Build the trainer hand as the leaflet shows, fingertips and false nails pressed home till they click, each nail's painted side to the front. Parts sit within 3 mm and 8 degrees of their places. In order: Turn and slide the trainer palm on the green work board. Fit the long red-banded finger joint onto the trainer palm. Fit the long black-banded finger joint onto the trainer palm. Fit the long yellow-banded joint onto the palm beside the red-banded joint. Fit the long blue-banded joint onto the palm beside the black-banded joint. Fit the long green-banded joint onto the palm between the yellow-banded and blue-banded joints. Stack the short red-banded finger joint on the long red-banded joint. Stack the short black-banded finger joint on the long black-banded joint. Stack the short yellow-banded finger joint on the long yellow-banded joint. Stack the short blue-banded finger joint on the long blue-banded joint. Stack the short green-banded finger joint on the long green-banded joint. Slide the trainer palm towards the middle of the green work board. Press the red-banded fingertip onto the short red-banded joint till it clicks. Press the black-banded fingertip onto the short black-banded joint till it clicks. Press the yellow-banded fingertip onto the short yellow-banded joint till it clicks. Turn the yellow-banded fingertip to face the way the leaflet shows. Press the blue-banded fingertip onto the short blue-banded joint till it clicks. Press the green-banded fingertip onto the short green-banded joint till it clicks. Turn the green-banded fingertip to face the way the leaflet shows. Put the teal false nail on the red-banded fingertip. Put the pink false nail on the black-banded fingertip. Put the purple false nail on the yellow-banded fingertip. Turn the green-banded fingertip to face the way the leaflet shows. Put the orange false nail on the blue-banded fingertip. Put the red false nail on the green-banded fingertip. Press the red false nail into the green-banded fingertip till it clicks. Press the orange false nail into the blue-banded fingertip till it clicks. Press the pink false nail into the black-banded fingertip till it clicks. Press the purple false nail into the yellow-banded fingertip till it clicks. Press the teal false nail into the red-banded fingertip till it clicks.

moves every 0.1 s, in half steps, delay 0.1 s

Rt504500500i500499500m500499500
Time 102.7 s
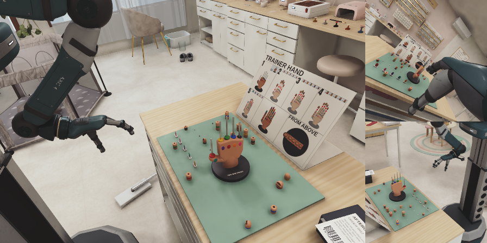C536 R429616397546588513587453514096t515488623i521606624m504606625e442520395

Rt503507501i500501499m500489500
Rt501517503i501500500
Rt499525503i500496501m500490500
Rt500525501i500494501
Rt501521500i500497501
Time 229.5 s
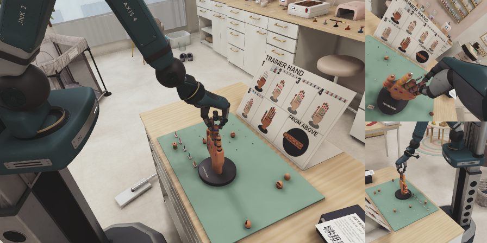C536 R508615399500600500599500515004t516533624i516559625m506545562e440484385

hold
hold
Rt501508497i501493498
Rt500503499i500498499
Rt500499500i500501500
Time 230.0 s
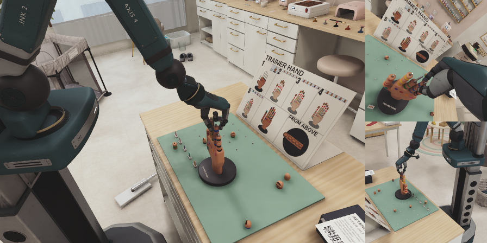C536 R508615399500600500599500515005t516532624i516560625m506545562e440484385

Rt500497500i500503500
Rt501495500i500505500
Rt500493500i500507500m500499505
Rt500495500i500505500m500499504
Rt499498500m500499509
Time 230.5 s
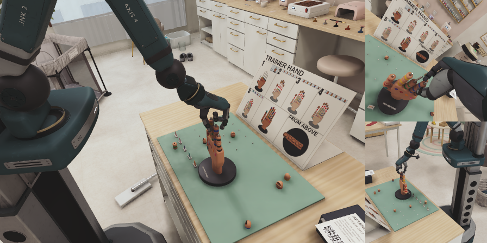C536 R508615399500600500599500515015t516526624i516567625m506544566e440484386

R500494500m500499507
R500476500m500500506
R499454506
R494442525504500500500m500500502
R488444547508498499500
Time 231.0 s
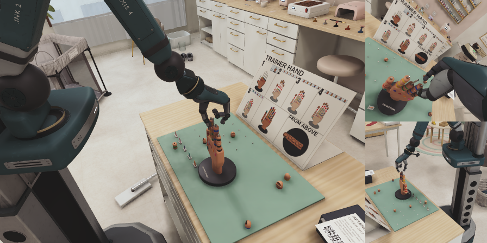C536 R507607401500600501599500515015t515526624i516568625m506543573e433480385

R482468570512498501500m500500501
R476496587514498501500
R461528586514498503500
R448552575514498503500
R437568562514498501500
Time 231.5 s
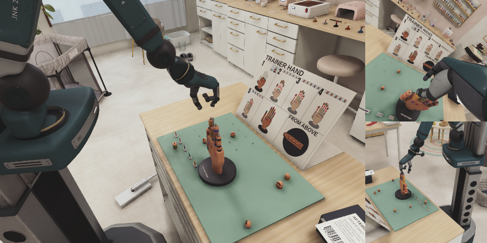C536 R499608421499599512599499517015t515526624i516568625m507543574e432480391

R432578550512496501500
R431582538510496503500
R431584532508496503500
R430586528508496503500
R430588524508496501500
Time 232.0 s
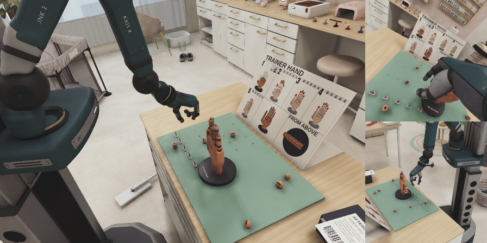C536 R482629430497598521598499520015t515526624i516568625m507543574e445492404

R432588522508496501500
R434584522508494503500
R443570519506494503500
R455554514506496501500
R475530508
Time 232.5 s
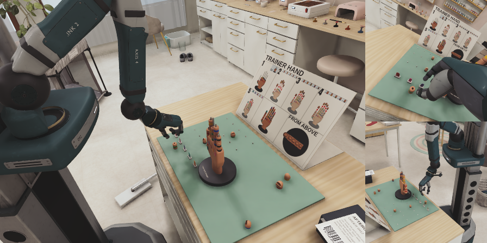C536 R467649435494596526597500524015t515526624i516568625m507543574e456512419

hold
R498500502
hold
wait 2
R509512507
R515526513500498500500
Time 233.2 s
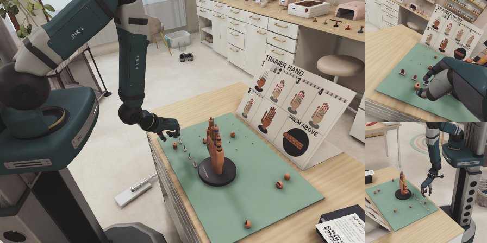C536 R465650436494596527597500524015t515526624i516568625m507543574e456515421

R515538515
R513544511
R507540505
R502534502
R500520500
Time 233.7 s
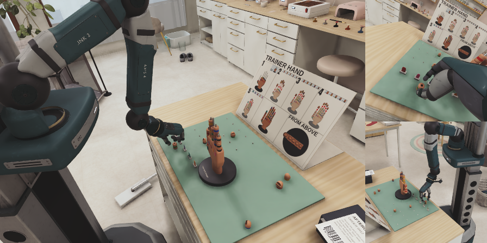C536 R468660439493596527597500525015t515526624i516568625m507543574e460525424

hold
hold
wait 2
Rt500505500i500497500
hold
hold
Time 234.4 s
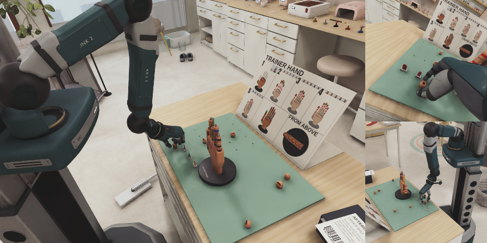C536 R468662439494596527597499525012t515528624i516567625m507543574e460526424

Rt500504500i500497500
Rt500504500i500497500
Ri500497500
Rt500504500i500496500
Rt499500500i499500500
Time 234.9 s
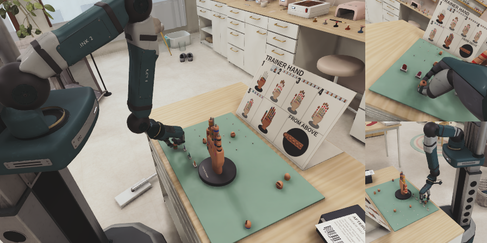C536 R468662439494596527597500525005t516533624i516563625m507543574e460526424

Rt500504499i500496499m500500499
Rt501508497i501493497m500500497
R502496498t501510497i502491497
R504480496m500500497
R507460491500504500500t501510497i501491498m500500497
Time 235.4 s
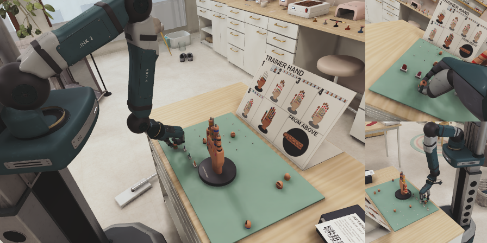C536 R469661438494596527597500525003t515534624i516562625m507543572e460525423

R520438482500508500500m500500497
R533422469500512500500m500500497
R541412462500516500500
R545410460500516500500m500500497
R544410458500516500500
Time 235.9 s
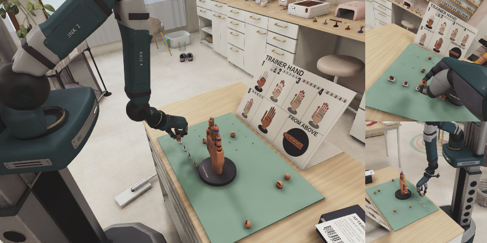C536 R476643432496596528599499515003t515534624i515562625m507544568e454503410

R544408458498516500500
R544410456500516502500m500500497
R546410456500516500500
R548412456500516500500
R550412453498516500500m500501499
